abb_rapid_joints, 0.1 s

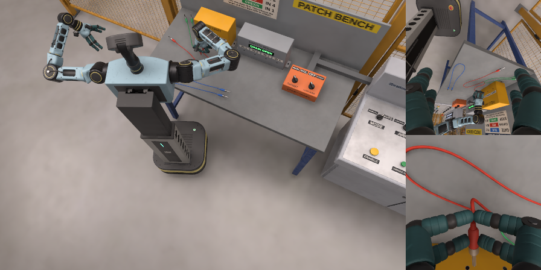R joints 50 61 -64 110 70 -87 -24, 432 -264 968, 0 1 -100, 36 93 1, 0, tips 19 -7 109, 19 7 109, -19 12 108, -19 -12 109. L joints -31 83 52 113 122 -97 -152, 364 331 1204, 2 -52 -85, 100 4 0, 112, tips 19 66 131, 19 -66 131, -19 -66 131, -19 66 131. Torso joints 814. Base. Camera -737 -539 2659, 32 13 -94, 6 -99 -12
T_ROB_R: MoveAbsJ [50.4,60.6,-63.9,109.5,70.3,-87.0,-23.7], vmax, fine, tool0;
T_ROB_R: g_MoveTo 0.0;
T_ROB_R: Set_thumb [18.6,-6.7,108.8];
T_ROB_R: Set_index [18.6,7.2,108.9];
T_ROB_R: Set_middle [-18.6,12.4,108.3];
T_ROB_R: Set_ring [-18.6,-12.1,108.6];
T_ROB_L: MoveAbsJ [-31.5,83.0,51.6,113.0,121.7,-97.1,-151.5], vmax, fine, tool0;
T_ROB_L: g_MoveTo 111.7;
T_ROB_L: Set_thumb [18.6,66.1,131.1];
T_ROB_L: Set_index [18.6,-66.1,131.1];
T_ROB_L: Set_middle [-18.6,-66.0,131.1];
T_ROB_L: Set_ring [-18.6,66.1,131.0];
Set_torso [814.4];
Set_base [0.0,0.0,0.0];

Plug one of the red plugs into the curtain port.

T_ROB_R: MoveAbsJ [50.5,60.3,-64.8,104.6,70.4,-85.1,-24.3], vmax, fine, tool0;
T_ROB_R: Set_thumb [18.6,-1.8,105.8];
T_ROB_R: Set_index [18.6,0.3,103.7];
T_ROB_R: Set_middle [-18.6,6.2,104.3];
T_ROB_R: Set_ring [-18.6,-5.6,104.5];
T_ROB_L: MoveAbsJ [-31.5,83.2,51.6,112.9,121.8,-97.1,-151.5], vmax, fine, tool0;
T_ROB_L: Set_thumb [18.6,66.1,131.0];
T_ROB_L: Set_index [18.6,-66.1,131.0];
T_ROB_L: Set_middle [-18.6,-66.1,131.0];
T_ROB_L: Set_ring [-18.6,66.2,131.0];
Set_base [-0.1,0.0,0.0];
